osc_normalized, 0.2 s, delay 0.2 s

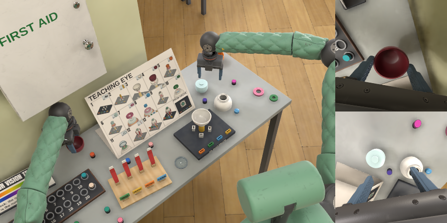R 859 -178 141, -1 0 -100, -58 -82 0, 86. L 804 504 96, 0 0 -100, 94 -35 0, 76. Base. Camera -231 373 1418, 60 -18 -78, -38 -92 -8

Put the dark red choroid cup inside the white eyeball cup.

[0.230, -0.168, -0.051, -0.005, 0.001, 0.027, -0.56, -0.221, -0.166, 0.082, -0.004, 0.005, -0.035, -0.24, 0.000, 0.000, 0.000]
